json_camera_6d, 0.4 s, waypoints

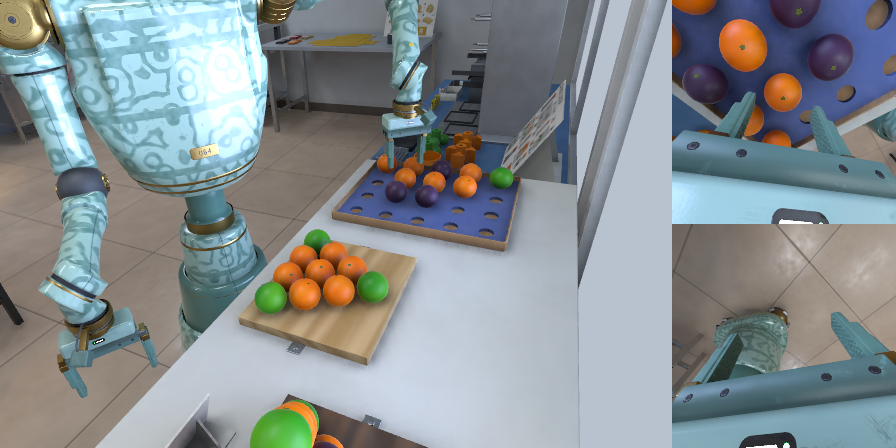R -396 273 779, 6 85 53, -87 31 -39, 110. L 176 -162 1086, 6 85 53, -97 17 -17, 68. Base. Camera 1385, -6 -85 -53
{"right": {"position": [-0.396, 0.273, 0.779], "rotation": [0.495, 0.434, -0.753, -0.867, 0.309, -0.391], "gripper": 0.110}, "left": {"position": [0.176, -0.162, 1.086], "rotation": [0.237, 0.505, -0.830, -0.970, 0.172, -0.173], "gripper": 0.068}, "base": [0.000, 0.000, 0.000]}

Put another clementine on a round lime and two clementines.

{"right": {"position": [-0.396, 0.273, 0.779], "rotation": [0.495, 0.434, -0.753, -0.867, 0.310, -0.391], "gripper": 0.110}, "left": {"position": [0.180, -0.119, 1.112], "rotation": [0.237, 0.505, -0.830, -0.970, 0.172, -0.173], "gripper": 0.068}, "base": [0.000, 0.000, -0.001]}
